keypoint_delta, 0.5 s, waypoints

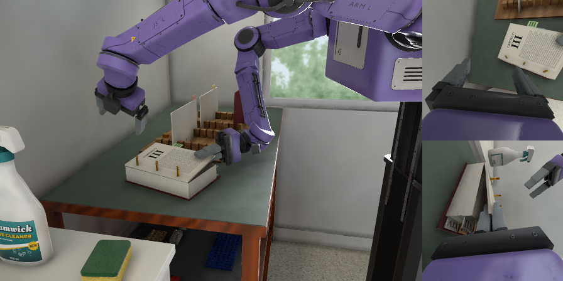R -36 365 888, -86 14 -49, -8 -99 -14, 8. L -223 227 810, -21 76 62, 87 44 -24, 94. Base. Camera 436, 0 34 94, 100 1 0

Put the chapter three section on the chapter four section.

R504500502501515502499485498 L500501500500499500500499501 B500500500
